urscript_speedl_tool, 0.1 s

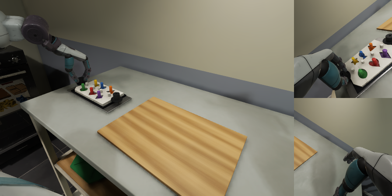R 387 131 98, 0 100 1, 60 0 80, 119, tips 21 -14 152, 30 130 154, 6 130 155. L -316 311 698, -1 100 0, -70 0 -71, 15, tips 24 -41 152, 35 -76 154, 9 -76 154. Camera 362, 1 51 86, 100 -3 0

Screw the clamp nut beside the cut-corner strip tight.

speedl(in_tool([0.001, 0.000, 0.000, 0.00, 0.00, 0.00]), a=5) # right
rq_move(0) # right
set_thumb([0.000, 0.000, 0.000]) # right
set_index([0.000, 0.000, 0.000]) # right
set_middle([0.000, 0.000, 0.000]) # right
speedl(in_tool([-0.001, 0.000, 0.000, -0.01, 0.02, -0.16]), a=5) # left
rq_move(255) # left
set_thumb([0.000, 0.000, 0.000]) # left
set_index([0.000, 0.000, 0.000]) # left
set_middle([0.000, 0.000, 0.000]) # left
